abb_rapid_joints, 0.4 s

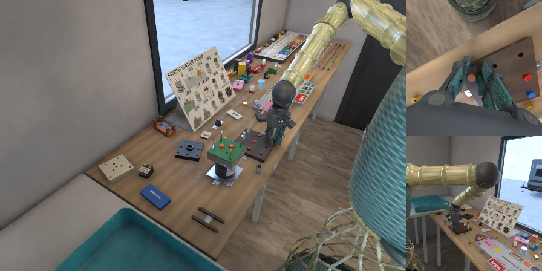R joints 106 56 42 135 -109 -60 -54, 475 -241 39, 0 0 -100, 71 71 0, 28. Torso joints 713. Base. Camera 283 644 744, 41 -66 -63, -85 -53 0
MoveAbsJ [106.2,56.1,42.2,135.4,-109.1,-59.8,-54.3], vmax, fine, tool0;
g_MoveTo 27.6;
Set_torso [712.6];
Set_base [0.0,0.0,0.0];

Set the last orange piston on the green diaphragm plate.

MoveAbsJ [106.2,56.1,42.2,135.4,-109.1,-59.7,-54.4], vmax, fine, tool0;
g_MoveTo 9.6;
